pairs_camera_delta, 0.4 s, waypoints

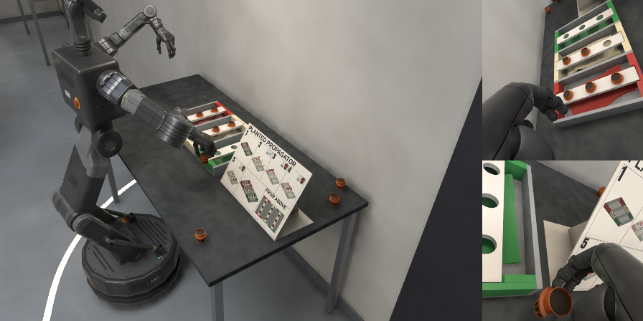R -161 -27 1788, 0 81 59, 100 0 1, 29, tips 15 24 125, 24 67 126, 6 70 126, -10 42 56, -22 41 51. L -409 -579 2197, -1 81 58, -79 -36 49, 72, tips 15 -3 124, 24 -90 126, 6 -90 125, -10 -40 66, -21 -39 60. Base. Camera 1157, 1 -81 -59

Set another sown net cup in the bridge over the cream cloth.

R: position x=-5 y=-47 z=+61 rotation rx=+0.3 ry=-6.1 rz=-4.7 grip=-15 thumb thumb_x=+1 thumb_y=+11 thumb_z=-2 index index_x=-1 index_y=-5 index_z=-1 middle middle_x=+0 middle_y=-6 middle_z=-2 ring ring_x=+0 ring_y=+0 ring_z=+0 little little_x=+0 little_y=+0 little_z=+0 | L: position x=+0 y=+0 z=+0 rotation rx=+0.1 ry=+0.0 rz=+0.0 grip=-1 thumb thumb_x=+0 thumb_y=+0 thumb_z=+0 index index_x=+0 index_y=-1 index_z=+0 middle middle_x=+0 middle_y=-1 middle_z=+0 ring ring_x=+0 ring_y=+0 ring_z=+0 little little_x=+0 little_y=+0 little_z=+0 | base forward=+0 left=+0 turn_left=+0.0
